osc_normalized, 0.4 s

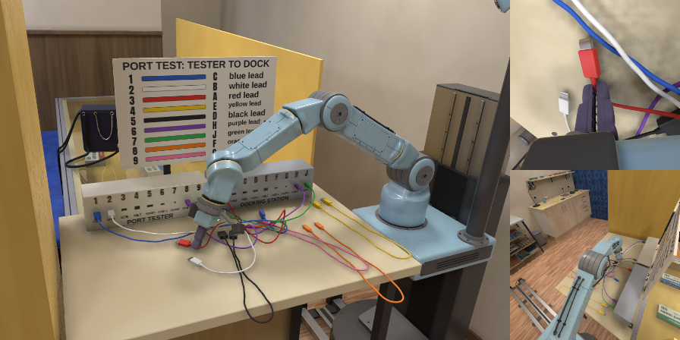R 779 66 17, 37 5 -93, -63 -72 -30, 3. Base. Camera 1057 973 599, -39 -84 -38, -91 41 5

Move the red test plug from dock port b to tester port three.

[-0.002, 0.003, -0.004, 0.000, 0.000, 0.000, 0.54, 0.000, 0.000, 0.000]
